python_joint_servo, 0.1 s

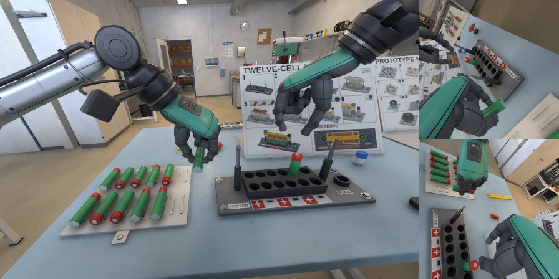R joints 114 41 -52 93 96 -91 -7, 572 -111 150, 5 -2 -100, 49 87 0, 14, tips 15 26 124, 16 67 125, 7 44 69, -10 40 61, -22 40 55. L joints 127 49 -77 107 107 -76 -30, 535 84 93, 27 12 -95, -7 99 11, 6, tips 15 -32 124, 15 -61 125, 7 -45 63, -10 -43 56, -22 -42 51. Torso joints 75. Base. Head 9 4. Camera 268 14 269, 89 15 -43, 14 -99 -6
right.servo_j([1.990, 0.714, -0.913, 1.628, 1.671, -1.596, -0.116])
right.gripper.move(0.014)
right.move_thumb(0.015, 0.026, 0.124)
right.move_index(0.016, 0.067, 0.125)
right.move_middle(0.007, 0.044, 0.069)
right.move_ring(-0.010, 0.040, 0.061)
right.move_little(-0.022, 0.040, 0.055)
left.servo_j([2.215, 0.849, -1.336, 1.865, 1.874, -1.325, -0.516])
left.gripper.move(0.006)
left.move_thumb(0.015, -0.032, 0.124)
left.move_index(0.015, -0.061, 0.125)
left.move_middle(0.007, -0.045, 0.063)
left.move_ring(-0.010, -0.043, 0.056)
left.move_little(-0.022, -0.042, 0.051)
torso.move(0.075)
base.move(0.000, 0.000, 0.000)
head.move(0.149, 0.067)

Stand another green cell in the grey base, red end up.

right.servo_j([1.994, 0.645, -0.880, 1.508, 1.788, -1.647, -0.163])
right.move_middle(0.006, 0.044, 0.074)
right.move_ring(-0.010, 0.041, 0.064)
right.move_little(-0.020, 0.038, 0.058)
left.servo_j([2.265, 0.813, -1.313, 1.962, 1.803, -1.290, -0.476])
left.gripper.move(0.000)
left.move_thumb(0.018, -0.060, 0.112)
left.move_index(0.021, -0.037, 0.114)
left.move_middle(0.007, -0.044, 0.063)
left.move_ring(-0.011, -0.043, 0.056)
left.move_little(-0.021, -0.041, 0.051)
head.move(0.148, 0.069)
